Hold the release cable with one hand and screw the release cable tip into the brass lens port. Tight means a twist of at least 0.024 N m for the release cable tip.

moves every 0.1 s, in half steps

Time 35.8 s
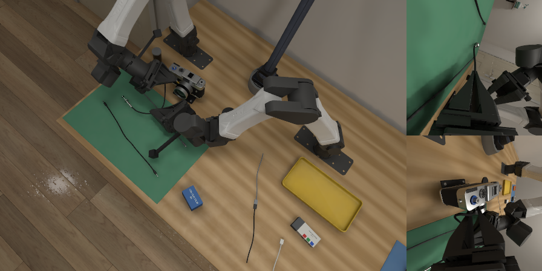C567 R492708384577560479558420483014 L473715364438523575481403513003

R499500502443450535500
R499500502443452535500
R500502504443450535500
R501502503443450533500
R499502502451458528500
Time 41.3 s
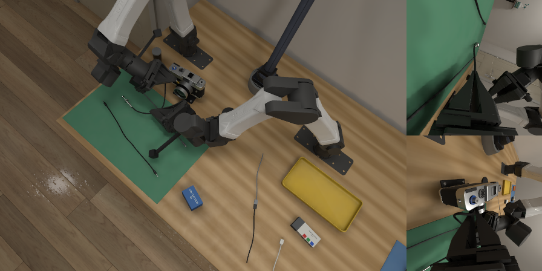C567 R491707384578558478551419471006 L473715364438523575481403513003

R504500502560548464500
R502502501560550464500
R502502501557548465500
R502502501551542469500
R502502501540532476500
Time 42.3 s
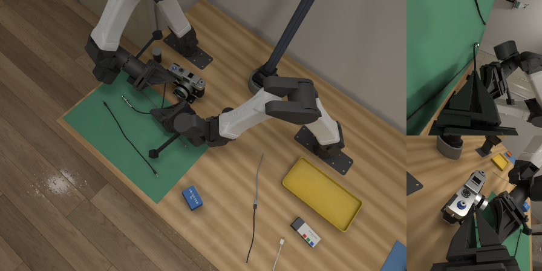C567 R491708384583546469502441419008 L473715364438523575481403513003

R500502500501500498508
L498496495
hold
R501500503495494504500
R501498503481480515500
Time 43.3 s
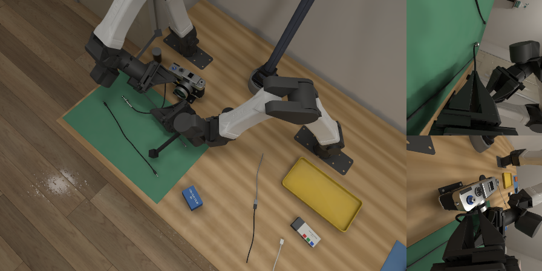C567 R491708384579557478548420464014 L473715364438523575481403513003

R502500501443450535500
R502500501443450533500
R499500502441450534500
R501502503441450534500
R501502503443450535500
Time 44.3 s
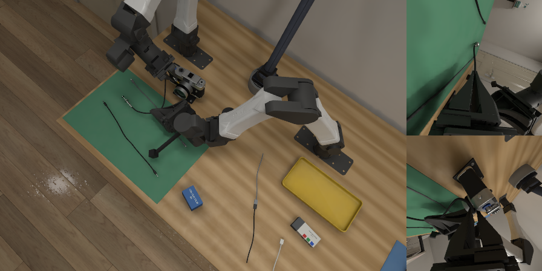C567 R492708384564572475569459560006 L473715364438523575481403513003

R501502503499498502500
R499502502
R499502502499498502497
R499500502509506496500
R498498499523518487500
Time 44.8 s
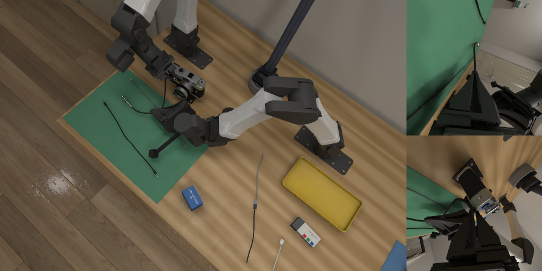C567 R491708384565572475570456556006 L473715364438523575481403513003

R498498499537532477506
R498498499547542471500
R498498499556546469500
R498498499557548465500
R498498499560550464500
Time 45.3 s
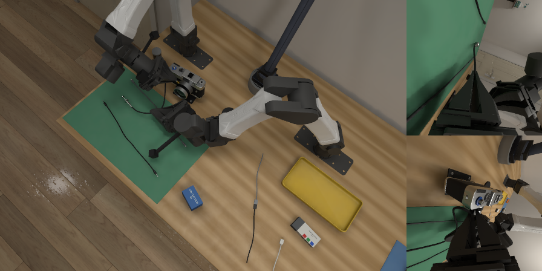C567 R491707384574563479565424503006 L473715364438523575481403513003

R498498499559550466500
R500498500559550466500
R504500502560550464500
R504500502560550464500
R502502501558550463500
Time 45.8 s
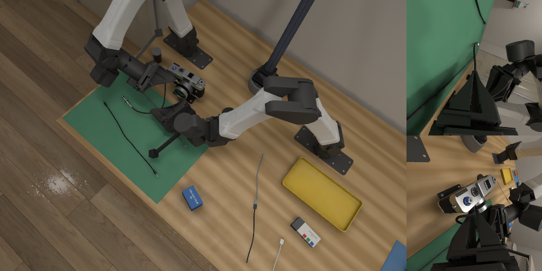C567 R491707384581552474530424442006 L473715364438523575481403513003

R502502501554544468500
R502502501546538470500
R502502501531524480510
R502502501517512489508
hold
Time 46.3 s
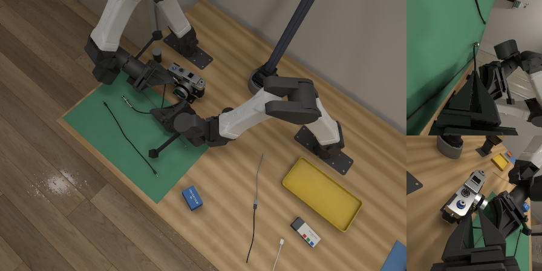C567 R491708384583546469503441419016 L473715364438523575481403513003

hold
R503500504494494503500
R503498504480482512500
R501496503464468521500
R499496502452456531500
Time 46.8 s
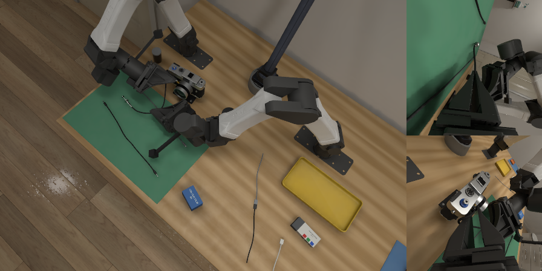C567 R492708384583549473520429432014 L473715364438523575481403513003

R499498502444452536500
R497500501442452537500
R498500499441450534500
R500500500443450535500
R501502503443450535500
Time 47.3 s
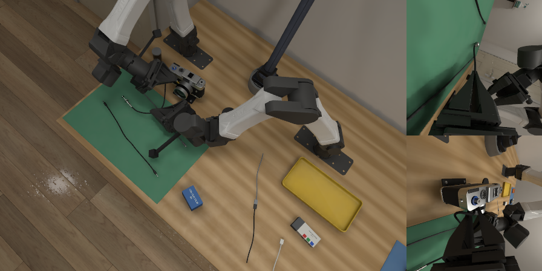C567 R492708384576562479561421489014 L473715364438523575481403513003

R501502503441450534500
R501502503443450533500
R501502503443450535500
R501502503446454532500
R501502503456462526500
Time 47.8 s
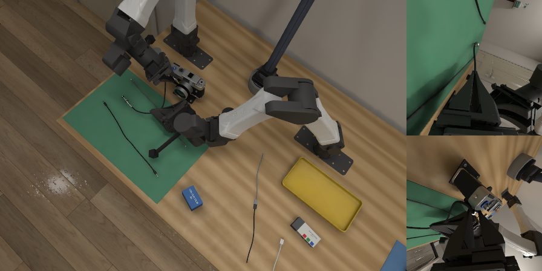C567 R492708384566571475571451550014 L473715364438523575481403513003

R500502504472474519496
R500502504488486509500
R502502505498494504497
hold
hold
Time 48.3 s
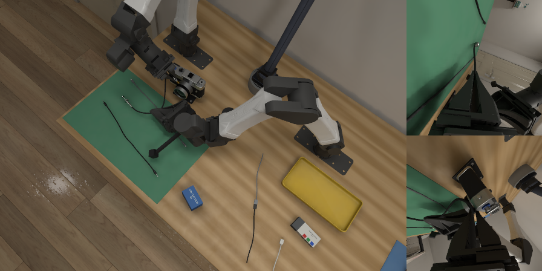C567 R492708384564572474569460560006 L473715364438523575481403513003

R499502502501500503497
R499502502508506498500
R499498502523518487500
R499498502537532477506
R500498500550542470500
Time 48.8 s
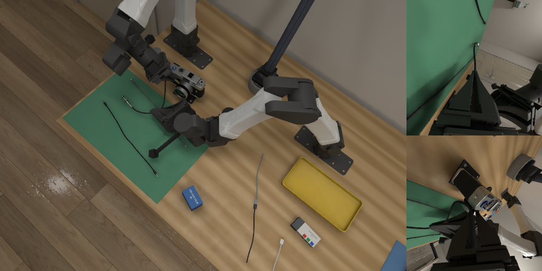C567 R491708384568569476572444541006 L473715364438523575481403513003

R500498500557546467500
R500498500559548466500
R500498500557548465500
R500498500560550464500
R502498501560550464500
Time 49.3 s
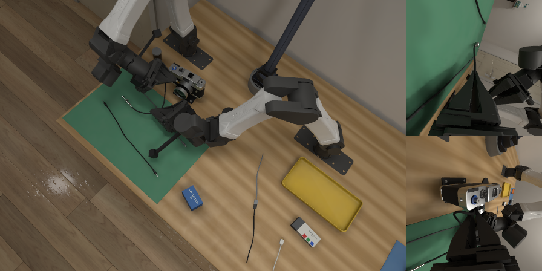C567 R491707384578559478555419477006 L473715364438523575481403513003

R504500502560550464500
R504500502560550464500
R504502502558548463500
R502502501555544466500
R502502501545538472500
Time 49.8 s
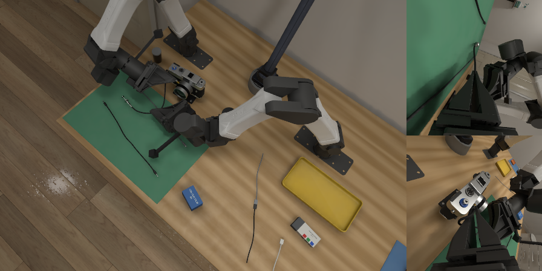C567 R491707384583548471513434426006 L473715364438523575481403513003

R502502501531526480500
R502502501517512489500
hold
hold
R502502501501502498510
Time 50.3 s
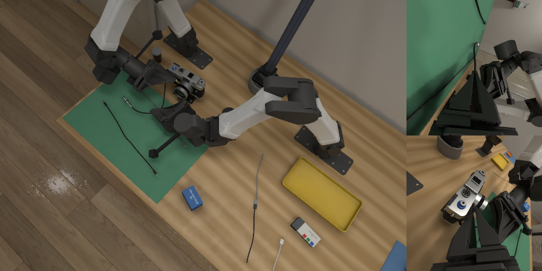C567 R491708384583546469503441419006 L473715364438523575481403513003

R502502501501502498508
hold
R502502505
R502502505502496501500
R502500505489486508500
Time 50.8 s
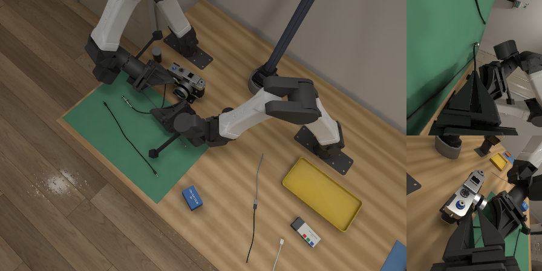C567 R492707383583546468503440420014 L473715364438523575481403513003

R501498507473472520500
R500496504457460529500
R500496504448452533500
R499500502443450535500
R499500502443450535500
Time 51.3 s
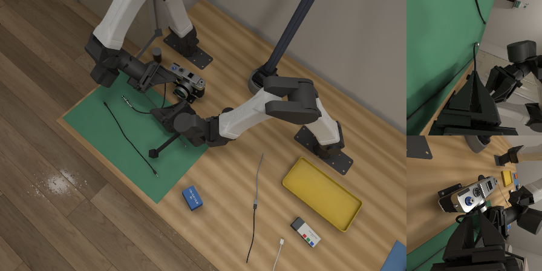C567 R492708384580555477543420458014 L473715364438523575481403513003

R500500500443450535500
R500502500443450535500
R499502502441450534500
R499502502441450534500
R501502503443450535500
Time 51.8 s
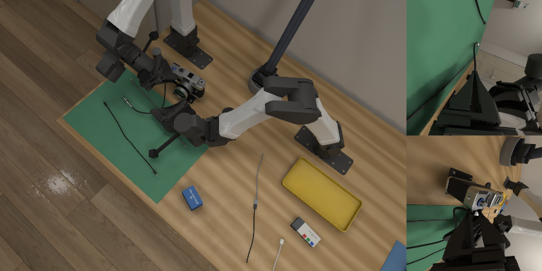C567 R492708384571567479570432522014 L473715364438523575481403513003

R499502502443452535500
R501502503452458531500
R501502503463466523496
R500502504479480514500
R502502505493492505497
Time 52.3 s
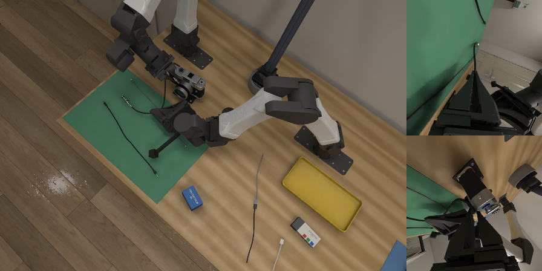C567 R492708384564572474569460560006 L473715364438523575481403513003

hold
R501502503502498501497
R499502502
R499502502502500501500
R499500502515512492506
